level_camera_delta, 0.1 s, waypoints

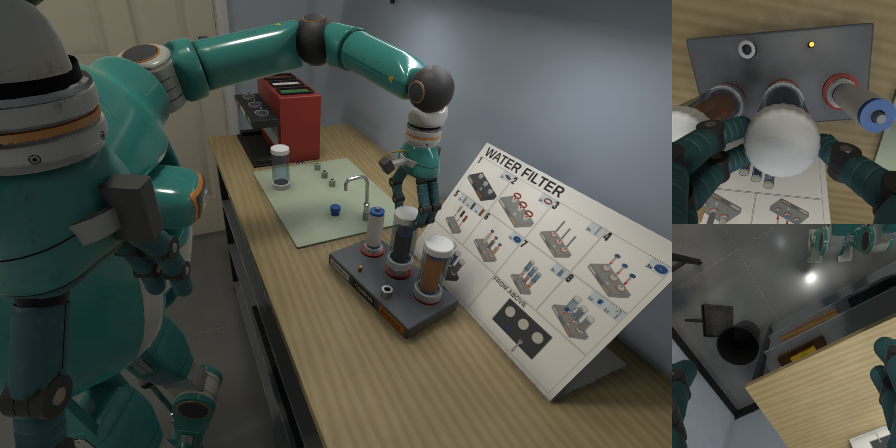R -132 221 163, 0 100 0, 4 0 100, 126, tips 0 -75 146, 12 74 147, -12 74 147. L 159 391 627, 0 100 0, -46 0 89, 43, tips 0 30 145, 12 -31 146, -12 -29 147. Base. Camera 571, 3 56 83, 100 -5 0

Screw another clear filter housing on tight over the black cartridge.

R500500500500500500500 L500508500500500500485t500476492i500520495m500519495 B500500500
